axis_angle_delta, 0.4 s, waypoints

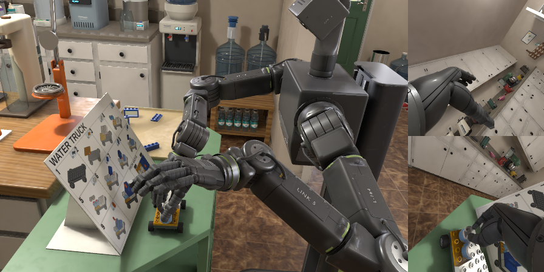R 443 223 80, 1 1 -100, 69 72 1, 4, tips 12 28 104, 13 52 105, 5 37 62, -9 34 55, -18 33 50. L 418 518 338, 66 56 -50, -38 -32 -87, 81, tips 13 10 103, 18 -89 104, 3 -90 105, -11 -90 102, -24 -88 86. Base. Camera 328 950 690, 3 -88 -47, -100 -6 4

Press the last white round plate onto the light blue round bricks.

right position: 0.1 0.0 -0.7; rotation: -0.86 0.52 -0.02 0.5; gripper: 0.4; thumb: 0.1 -0.1 0.1; index: 0.0 0.0 0.1; middle: 0.0 0.0 -0.1; ring: 0.0 0.0 0.0; little: 0.0 0.0 0.0
left position: 0.2 0.1 -0.1; rotation: -0.19 0.98 -0.02 0.1; thumb: 0.0 0.0 0.0; index: 0.0 0.0 0.0; middle: 0.0 0.0 0.0; ring: 0.0 0.0 0.0
base: 0.0 0.0 0.0
